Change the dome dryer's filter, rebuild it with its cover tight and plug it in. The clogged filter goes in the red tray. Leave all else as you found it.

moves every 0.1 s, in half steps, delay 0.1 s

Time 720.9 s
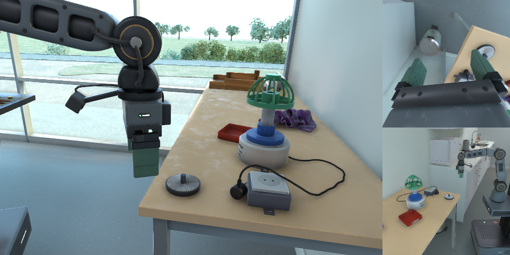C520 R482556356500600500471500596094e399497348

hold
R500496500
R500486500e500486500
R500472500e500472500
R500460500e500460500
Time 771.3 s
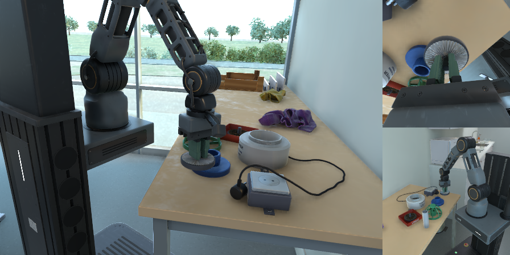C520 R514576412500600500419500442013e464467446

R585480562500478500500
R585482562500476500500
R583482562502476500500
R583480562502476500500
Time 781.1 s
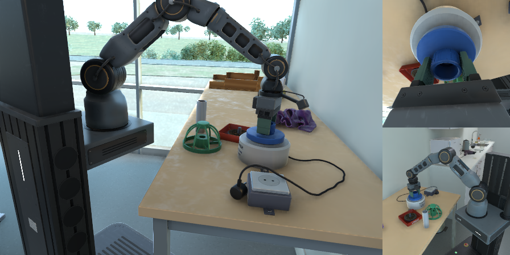C520 R565573450500600500438500422054e491483459

R500506500500612500500
R500506500500616500500
R500506500500614500500
R500506500500614500500
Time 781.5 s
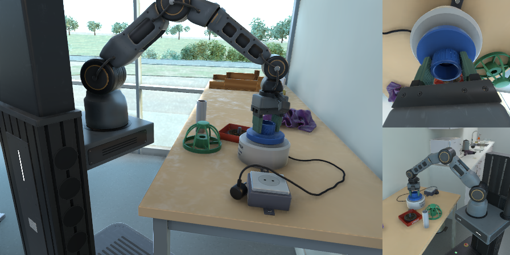C520 R565573450500600500402500481054e491483459

R500506500500616500500
R498504500500614500500
R498504500500614498500
R498504500500614498500
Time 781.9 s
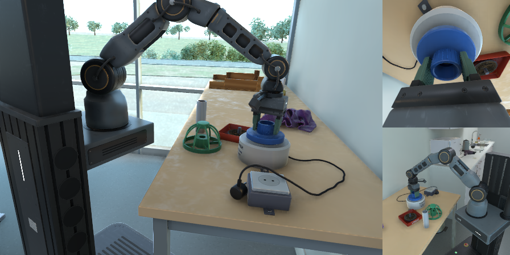C520 R565573450500600500426500567054e491483459

R498504500500614498500
R498504500500616498500
R498504500500616498500
R498504500500614498500
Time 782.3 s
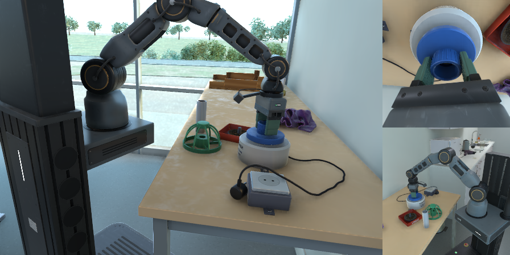C520 R565573449500600500490500599054e491483459

R498504500500614498500
R498504500498616498500
R498502500498614500500
R498502500498614500500
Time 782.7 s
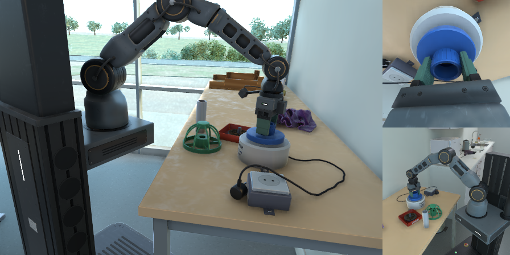C520 R565573449500600501573500568054e491483459

R498502502498614500500
R498502502498614500500
R498502502498614500500
R498502502498614500500
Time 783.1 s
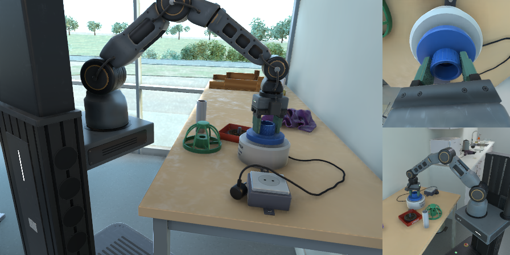C520 R565573449500600501600500502054e491483459

R498502502498614500500
R500502502498614500500
R500502502498614500500
R500502502500610500514
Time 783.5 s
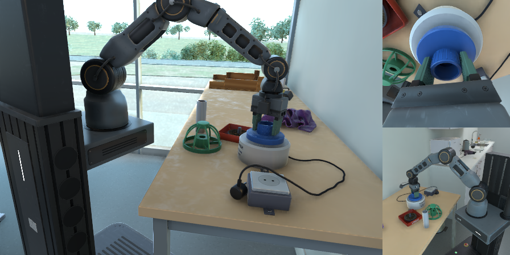C520 R565574449500600500562500421054e491483459

R500502502500584500500
R500500502500552500500
R500500502500526500500
hold
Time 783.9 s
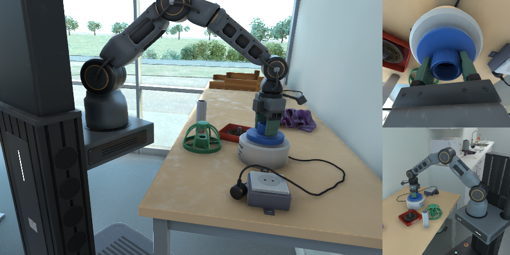C520 R565574450500600500523500403058e491483459

hold
hold
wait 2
R500500498500476500500
R500500500500450500500
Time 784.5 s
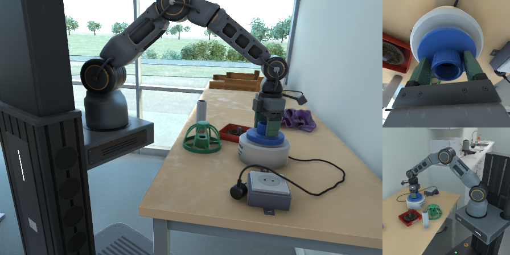C520 R565574450500600500523500403068e491483459

R500500500500420500500
R500500500500400500500
R500500500498390500500
R500500500498386500500
